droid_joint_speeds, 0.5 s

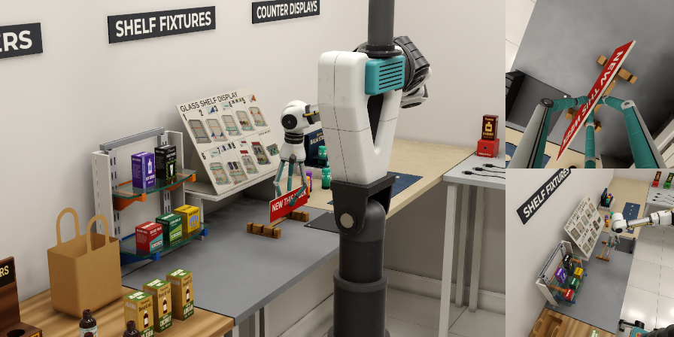R joints 46 67 -66 90 72 -69 19, 536 -513 90, 9 1 -100, 99 6 9, 0, tips 0 -8 199, 4 3 199, -4 3 198. Torso joints 493. Base. Camera -739 1393 837, 57 -77 -27, -80 -59 -1

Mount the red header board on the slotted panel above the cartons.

[0.21, 0.05, 0.14, 0.42, 0.02, -0.43, 0.31, 0.91, 0.000, 0.000, 0.000, 0.000, 0.000, 0.000, 0.000, 0.000, 0.000, 0.000, 0.000, 0.000, 0.000]
